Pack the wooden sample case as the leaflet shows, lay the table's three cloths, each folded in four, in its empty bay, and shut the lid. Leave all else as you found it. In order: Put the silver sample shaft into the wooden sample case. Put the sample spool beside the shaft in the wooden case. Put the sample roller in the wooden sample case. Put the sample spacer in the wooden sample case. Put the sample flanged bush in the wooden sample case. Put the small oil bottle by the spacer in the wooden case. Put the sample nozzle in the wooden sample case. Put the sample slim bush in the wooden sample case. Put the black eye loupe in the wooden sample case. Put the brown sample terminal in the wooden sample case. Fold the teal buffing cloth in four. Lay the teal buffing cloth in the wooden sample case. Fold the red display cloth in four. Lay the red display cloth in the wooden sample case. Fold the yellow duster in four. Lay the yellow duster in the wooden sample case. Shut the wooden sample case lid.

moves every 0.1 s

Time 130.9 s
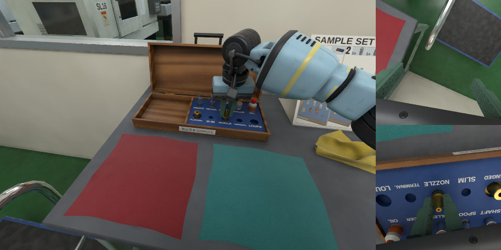C540 R534582358501599513400500505017e586540297 L399535297500600501400500492110e374496226 E495540

R500503500
R500503500
R500504500
R500504500
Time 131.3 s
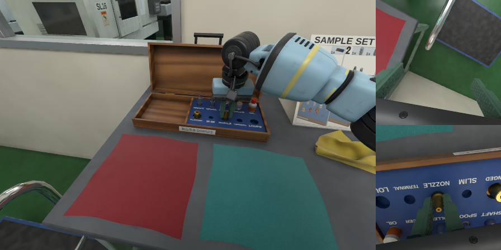C540 R534583359501599513400500505017e586541297 L399535297500600501400500492110e374496226 E495540

hold
R500502500
hold
R500501499
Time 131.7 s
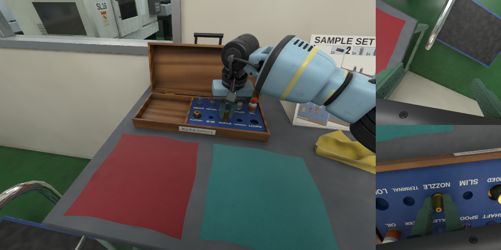C540 R534584359501599513400500505017e586542297 L399535297500600501400500492110e374496226 E495540

hold
R500500500
hold
hold
R500500500500500500510
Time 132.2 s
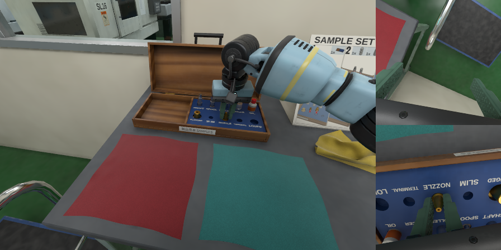C540 R534584358501599513400500505017e586542297 L399535297500600501400500492110e374496226 E495540

hold
hold
hold
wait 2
R500495500
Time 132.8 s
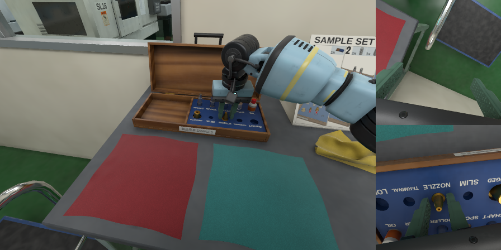C540 R534584358501599513400500505027e586542297 L399535297500600501400500492110e374496226 E495540

R500489499
R499480499
R500474499
R503468498
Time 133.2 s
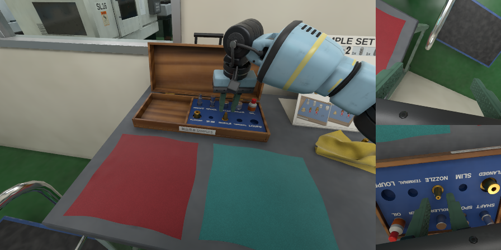C540 R534575358501599513400500505027e585538297 L399535297500600501400500492110e374496226 E495540

R509468496
R519474492499502500500
R530483489499504500500
R539491486499506500500
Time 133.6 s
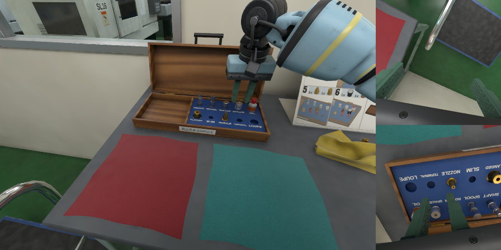C540 R541566355501599512400500508027e591533295 L399535297500600501400500492110e374496226 E495540

R543495484499506500500
R544497484499505501500e538498482
R545497484499505501500e536499480 Le499501501
R545497484499506500500
